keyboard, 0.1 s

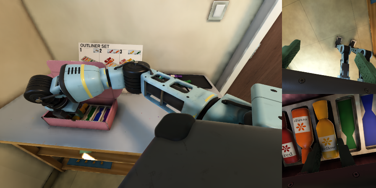R -311 400 316, 2 96 27, 100 0 -7, 32. L -390 249 -210, 0 100 0, 62 0 78, 110. Base. Head -52 40. Camera 435, 0 64 77, 100 0 0

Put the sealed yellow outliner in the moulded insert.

R> x5
